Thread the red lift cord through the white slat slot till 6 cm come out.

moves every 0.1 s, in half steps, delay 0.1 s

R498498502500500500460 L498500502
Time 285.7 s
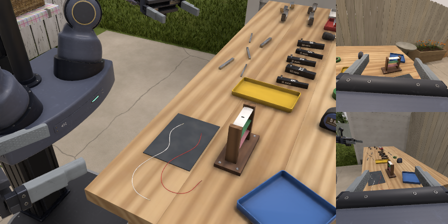C536 R463571333575507566566487426110e383519344 L508575469560507420420494440110e441499519

R502500511502502500460
R509504522504504503460
R520512542505508507500 L500498502
R531520562509512509500
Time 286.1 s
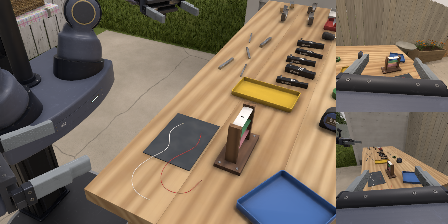C536 R466573337577507563564491424110e383517345 L508575468560507420420494440110e441499519

R538526577508512513500
R541530583505512517460
R543534584501510520460
R543538584497508522460
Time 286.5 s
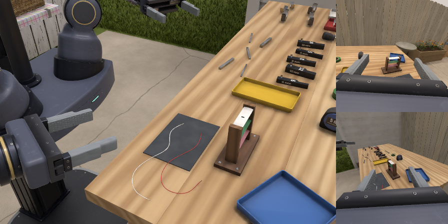C536 R475580355581514557557502418064e385513350 L508575469560507420420494440110e441499519

R543542584493504521460
R545546586491502521472
R544548580489500520500
R542550578486498522500
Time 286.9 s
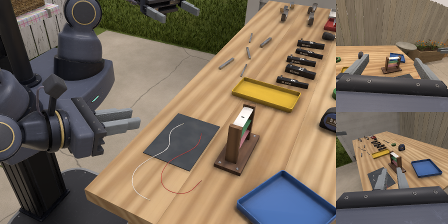C536 R486590373579530554555505417021e390512351 L508575469560507420420494440110e441499519

R544556578484498522500
R545562576482498522500
R542566567482496522500
R541570563480496521500
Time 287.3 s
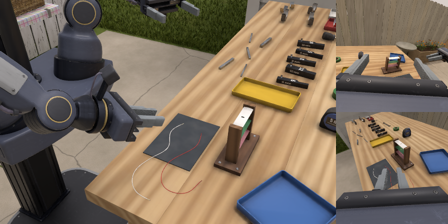C536 R497606391569552550557504418021e404516349 L508575469560507420420494440110e441499519

R539574559478498523500
R538578555478500523500
R535580546476502521500e581568474
R530580539476502521500e569594458
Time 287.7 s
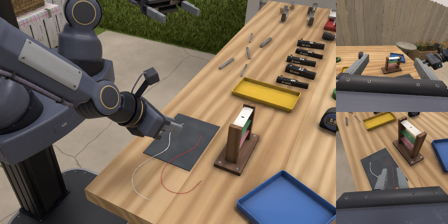C536 R504622402559569542557500418021e423527347 L508575469560507420420494440110e441499519

R527566522483502516500e560578477
R515558519492498511500e551552498
R512544512497500506500e538534504
R507530507499500504500e524524504
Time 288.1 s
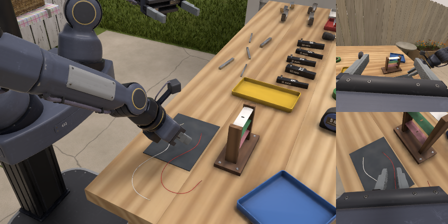C536 R510636406553577536557499418021e434540344 L508575469560507420420494440110e441499519

R504514503
hold
R498500500
hold
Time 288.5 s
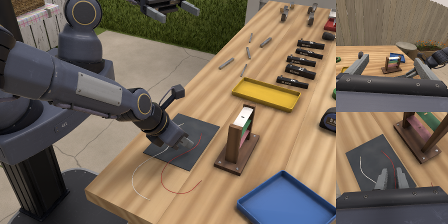C536 R510637407553577536557499418021e435542344 L508575469560507420420494440110e441499519

hold
R500500500
R502504500
R504506501
R504508499
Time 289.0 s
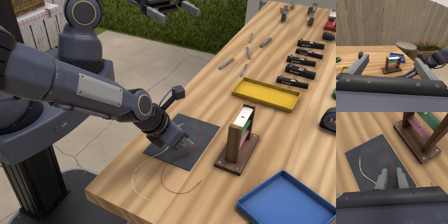C536 R511638407553577536557499418021e436543344 L508575469560507420420494440110e441499519

R504508499
R504508499
R502508500
R502510500
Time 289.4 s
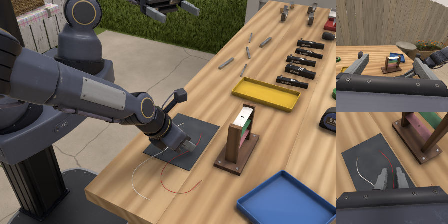C536 R512640406553577536557499418021e437545344 L508575469560507420420494440110e441499519

R502508500
R500508500502500500500
R498510500
R498510500
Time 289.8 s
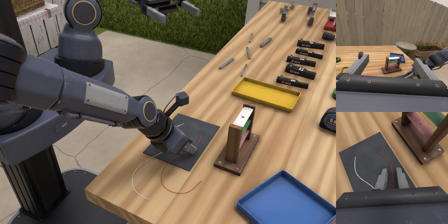C536 R512642406553577537557500418021e438547344 L508575469560507420420494440110e441499519

R498510500
R498498500
hold
hold
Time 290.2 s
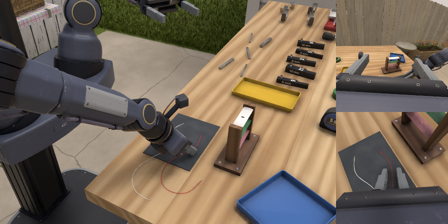C536 R512642406553577537557500418021e438547344 L508575469560507420420494440110e441499519

hold
hold
hold
R498502502
R498504502500500500478
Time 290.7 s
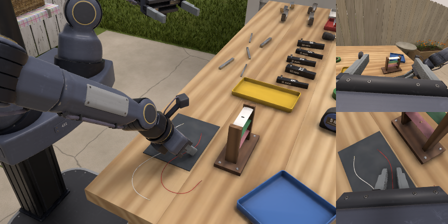C536 R512642406553577537557500418021e438547343 L508575469560507420420494440110e441499519

hold
hold
hold
hold
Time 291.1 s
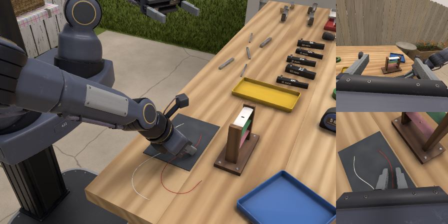C536 R512642406553577537557500418003e438547343 L508575469560507420420494440110e441499519

hold
R500502500
R500498500
R500492500
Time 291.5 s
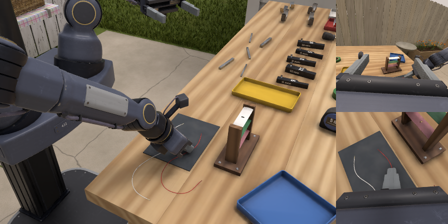C536 R512642406552577537557500418000e438546344 L508575469560507420420494440110e441499519

R500480502
R498470502
R498466500
R498466502
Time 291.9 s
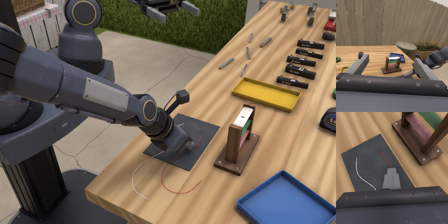C536 R512638406552577537557500418000e437540346 L508575469560507420420494440110e441499519

R498478502
hold
R498498500
hold
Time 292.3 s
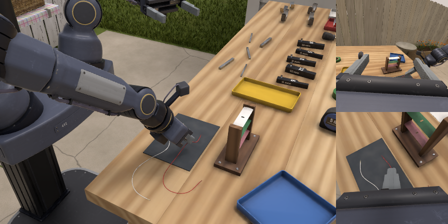C536 R512634406552577537557500418000e436539346 L508575469560507420420494440110e441499519

hold
R500492500502504500500
R500482500504508503500
R502472500507512505500
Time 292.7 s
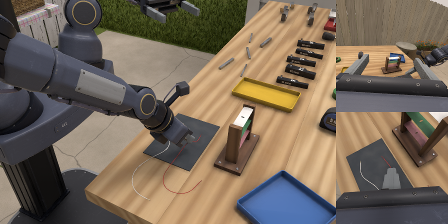C536 R513633406553577536555501417000e435538346 L508575469560507420420494440110e441499519

R502464498513516508500
R507452497517522509500
R509442497519526511500
R508440499519528511500
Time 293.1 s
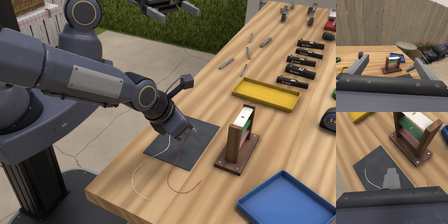C536 R514623406553576537540515410000e430536344 L508575469560507420420494440110e441499519

R511438498519530511500
R512440498520530511500
R514438498520530511500
R517440497520528513500
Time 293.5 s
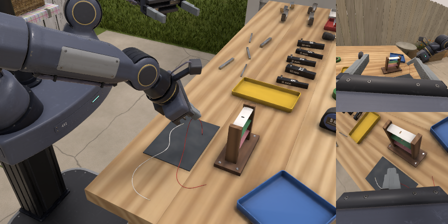C536 R517609405555576536517532407000e426531345 L508575469560507420420494440110e441499519

R519440497520528513500
R523442498520530511500
R527444498520530511500
R531448499520528511500
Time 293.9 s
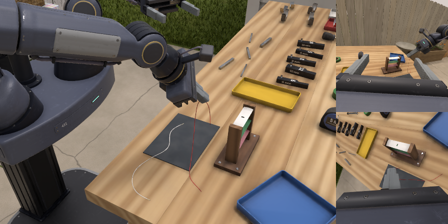C536 R522598405555575535496545411000e425528347 L508575469560507420420494440110e441499519

R533456499519526511500
R537466498517524511500
R539474498515524508500
R537484498513522508500
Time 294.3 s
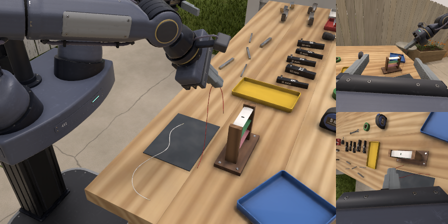C536 R531589404556575535472556422000e429528350 L508575469560507420420494440110e441499519

R535488499511518508500
R531496499509514506500
R526500500510512504500
R520500499508510503500
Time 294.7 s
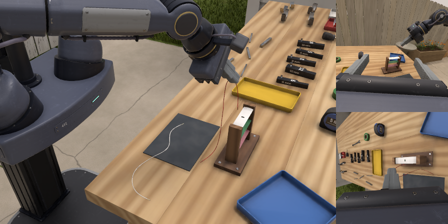C536 R537588404556576534462560430000e434530353 L508575469560507420420494440110e441499519

R516500501506508503500
R512502500
R511502498
hold
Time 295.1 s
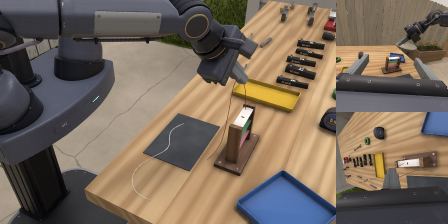C536 R542589404556576534457562434000e437531354 L508575469560507420420494440110e441499519

R500498500
hold
hold
hold
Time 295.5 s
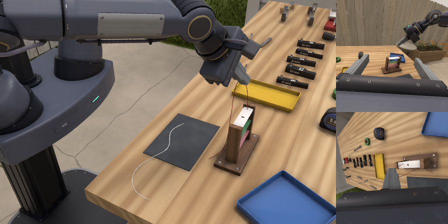C536 R542589404556575534457562434000e437532354 L508575469560507420420494440110e441499519

hold
R496496499
hold
hold
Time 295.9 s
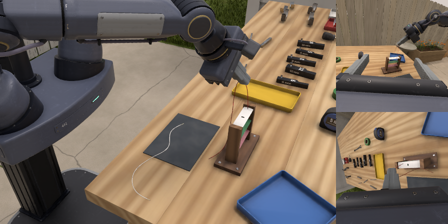C536 R542589404556575534458562434000e437531354 L508575469560507420420494440110e441499519

hold
hold
hold
hold
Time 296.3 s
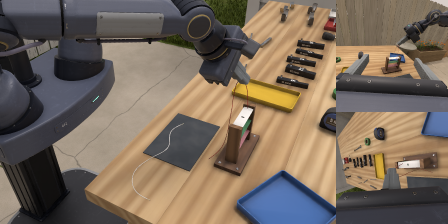C536 R542589404556575534458562434000e437531354 L508575469560507420420494440110e441499519

hold
hold
hold
hold
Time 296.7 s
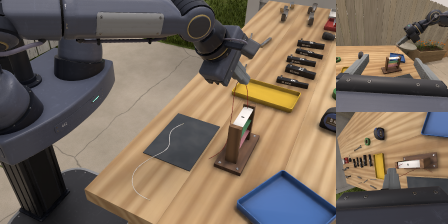C536 R542589404556575534458562434000e437531354 L508575469560507420420494440110e441499519

hold
hold
hold
hold
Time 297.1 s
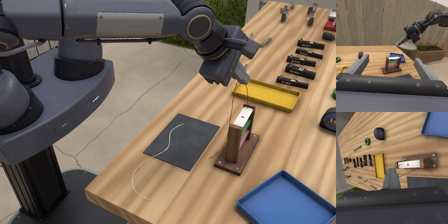C536 R542589404556575534458562434000e437531354 L508575469560507420420494440110e441499519

hold
hold
R496500501
R494504501
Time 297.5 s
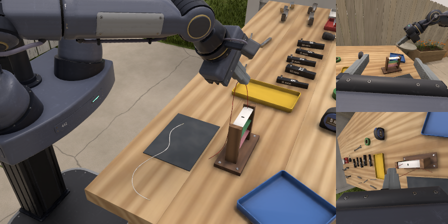C536 R541589404556575534458562434000e437531354 L508575469560507420420494440110e441499519

R492508499
R490512496
R490514496
R492512499
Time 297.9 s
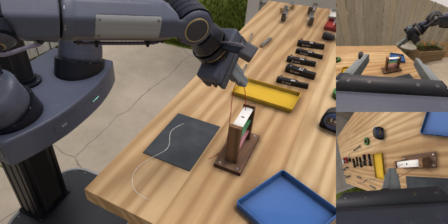C536 R540592403556575534458562434000e436532353 L508575469560507420420494440110e441499519

R496510501
R496508499
R496506499
R496502499
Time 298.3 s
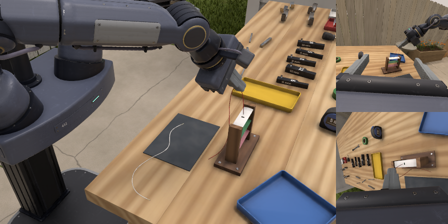C536 R540594403556575534457562434000e437532353 L508575469560507420420494440110e441499519

hold
hold
hold
hold
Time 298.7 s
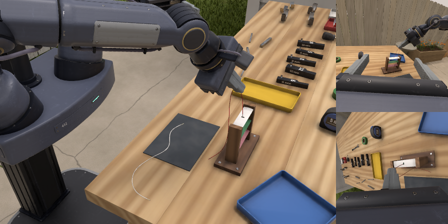C536 R540594403556575534457562434000e436532353 L508575469560507420420494440110e441499519

hold
hold
hold
hold
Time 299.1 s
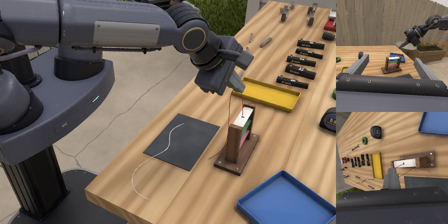C536 R540594403556575534458562434000e436532353 L508575469560507420420494440110e441499519

hold
hold
hold
hold
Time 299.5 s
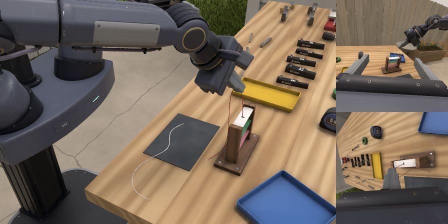C536 R540594403556575534458562434000e436532353 L508575469560507420420494440110e441499519

hold
hold
hold
R496500499
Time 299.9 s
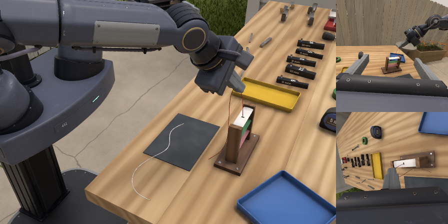C536 R540594403556575534458562434000e436532353 L508575469560507420420494440110e441499519

hold
hold
hold
R498498500
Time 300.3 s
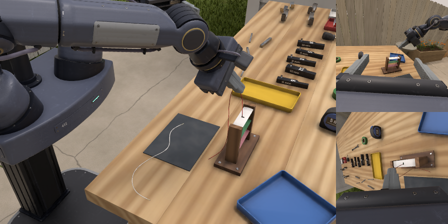C536 R539594403556575534457562434000e436532353 L508575469560507420420494440110e441499519

hold
hold
hold
hold
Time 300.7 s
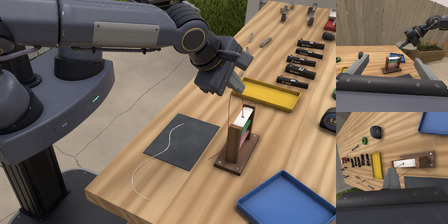C536 R539594403556575534458562434000e436532353 L508575469560507420420494440110e441499519

hold
hold
hold
R496500497
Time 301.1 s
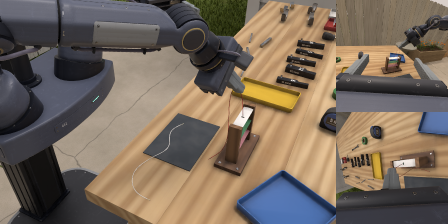C536 R539594403556575534458562434000e436532353 L508575469560507420420494440110e441499519

hold
R496500499
R498502500
R498504500
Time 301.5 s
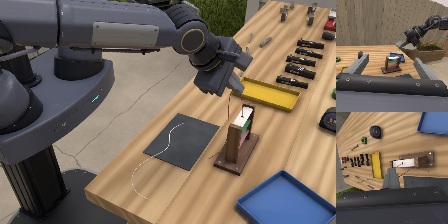C536 R539594403556575534458562434000e436532352 L508575469560507420420494440110e441499519

R498508500
R498508500
R498510500
R498510500
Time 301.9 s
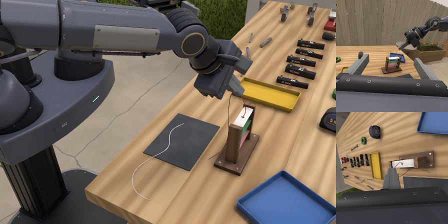C536 R539597403556575534458562434000e437533352 L508575469560507420420494440110e441499519

R502512500
R506512501
R514514500
R518514499
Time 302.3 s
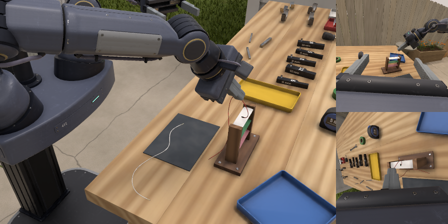C536 R541599403556576534457562434000e439535352 L508575469560507420420494440110e441499519

R519514495
R517516495
R512518498
R506522501
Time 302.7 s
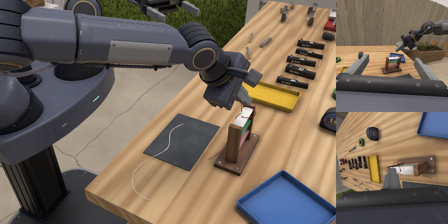C536 R545604402556576534457562434000e443539353 L508575469560507420420494440110e441499519

R497522506
R489522508
R484520510
R484518510
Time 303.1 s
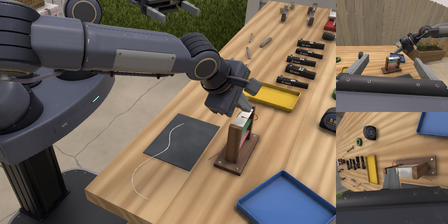C536 R544609404556575534458562434000e443540353 L508575469560507420420494440110e441499519

R489514508
R493508505
R495504503
hold
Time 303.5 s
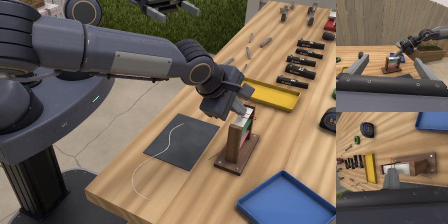C536 R543611405556575534458562434000e443540353 L508575469560507420420494440110e441499519

hold
R498498500
hold
hold
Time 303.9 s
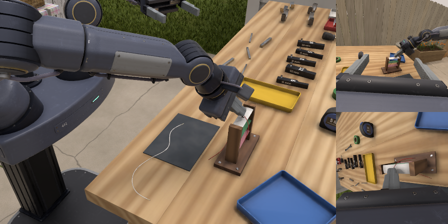C536 R543612405556575534458562434000e443540353 L508575469560507420420494440110e441499519

hold
hold
hold
hold
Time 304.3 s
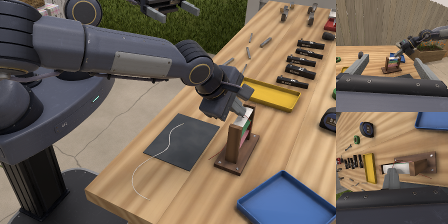C536 R543612405556575534458562434000e443540353 L508575469560507420420494440110e441499519

hold
hold
hold
hold
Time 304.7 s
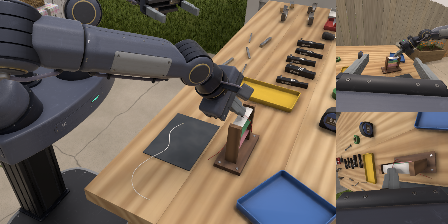C536 R543612405556575534458562434000e443540353 L508575469560507420420494440110e441499519

hold
hold
hold
hold
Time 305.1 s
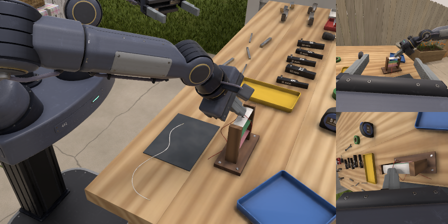C536 R543612405556575534458562434000e443540353 L508575469560507420420494440110e441499519

hold
hold
hold
hold
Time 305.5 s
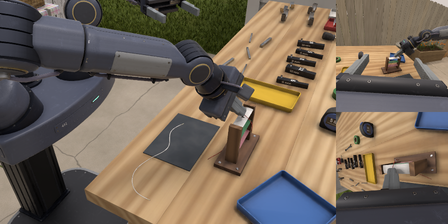C536 R543612405556575534458562434000e443540353 L508575469560507420420494440110e441499519

hold
hold
hold
hold
